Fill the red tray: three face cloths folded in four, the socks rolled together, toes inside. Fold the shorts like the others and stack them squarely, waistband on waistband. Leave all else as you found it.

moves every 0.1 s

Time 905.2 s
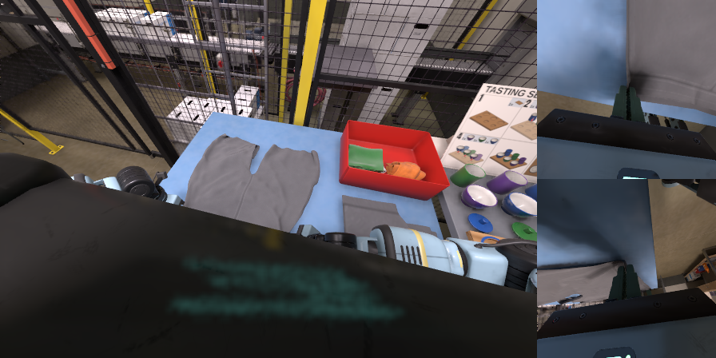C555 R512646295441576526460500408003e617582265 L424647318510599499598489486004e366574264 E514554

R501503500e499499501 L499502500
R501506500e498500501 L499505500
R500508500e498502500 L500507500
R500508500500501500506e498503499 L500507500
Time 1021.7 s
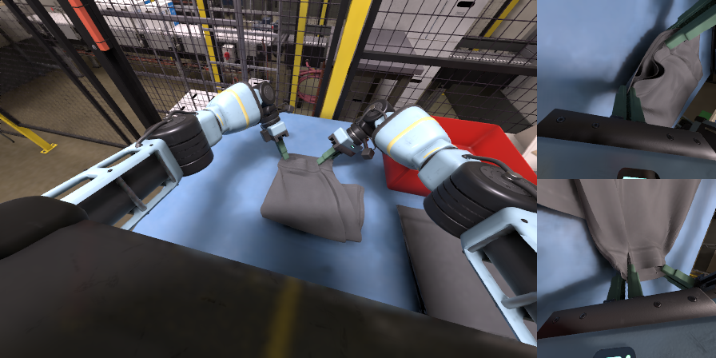C555 R548617356440579489425439476007e582558287 L517617363539583460529447420004e461558317 E514554

hold
R501501500500500500506 L499501501500500500510
R502501500500500500517 L499502501500500500516
R502501500 L499502501
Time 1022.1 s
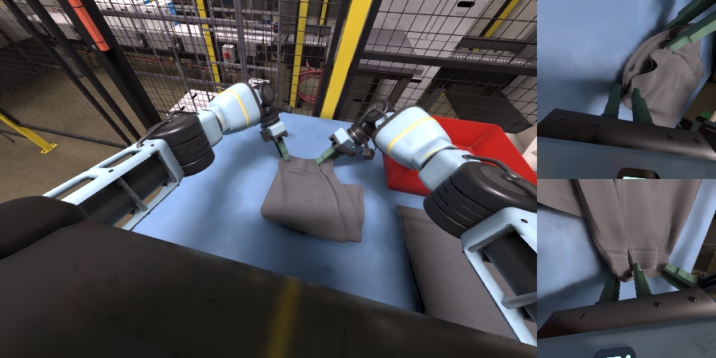C555 R549618356440579489424439476024e582558287 L517618363539583460529448420020e462558317 E514554

L499502501
R500501499 L500502501
R501500500 L500500501
R507496500502501500500 L497495503503500499500
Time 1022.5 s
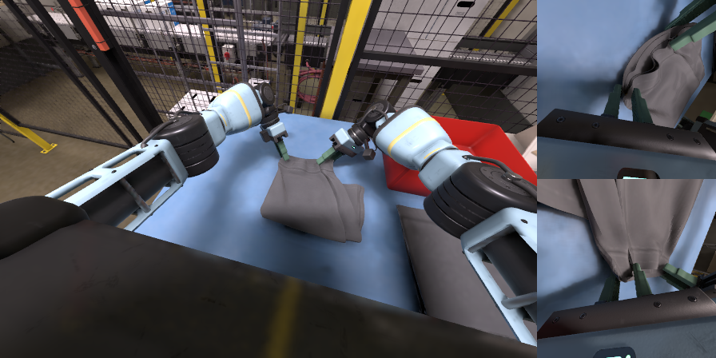C555 R549618356440579490424439476024e582558286 L517618363539583460529448420020e464557317 E514554

R511491501505502501503 L493491506506499499503
R514490501506502501505 L490489507508498499504
R515488500506502501500 L490487507509497498500e459497508
R516486499507502499500 L489486506508498498500
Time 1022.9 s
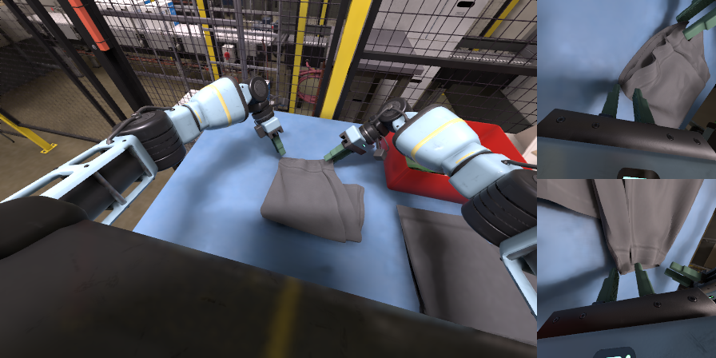C555 R556613356439579499424441473029e595557282 L513613367542587472531458415024e446558320 E514554

R514484499507501496500 L488484503508500500500
R512483498507500494500 L487484501509501501500
R511482498507499494500 L486484500509501501500
R512482497506499493500e518482491 L486484500508501500503
